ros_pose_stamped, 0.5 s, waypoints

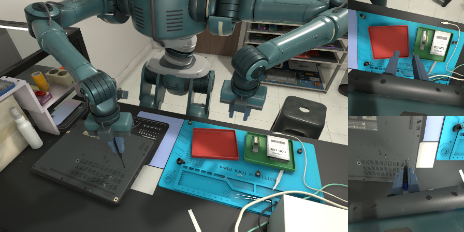R 501 17 137, -2 0 -100, -27 96 0, 10. L 299 325 178, -27 1 -96, 2 100 0, 31. Base. Camera 824 327 625, -69 -28 -67, -35 94 -3
right_pose: {position: {x: 0.5011, y: 0.0170, z: 0.1365}, orientation: {x: 0.135, y: -0.991, z: -0.001, w: 0.007}}
right_gripper: {position: 0.0099}
left_pose: {position: {x: 0.2989, y: 0.3251, z: 0.1779}, orientation: {x: -0.009, y: -0.991, z: -0.003, w: 0.134}}
left_gripper: {position: 0.0305}
base: {forward: 0.0000, left: 0.0000, turn_left: 0.000}

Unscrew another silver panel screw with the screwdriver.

right_pose: {position: {x: 0.5012, y: 0.0043, z: 0.1475}, orientation: {x: -0.433, y: -0.901, z: 0.003, w: 0.010}}
right_gripper: {position: 0.0000}
left_pose: {position: {x: 0.2986, y: 0.3252, z: 0.1780}, orientation: {x: -0.009, y: -0.991, z: -0.003, w: 0.134}}
base: {forward: -0.0002, left: 0.0000, turn_left: 0.000}
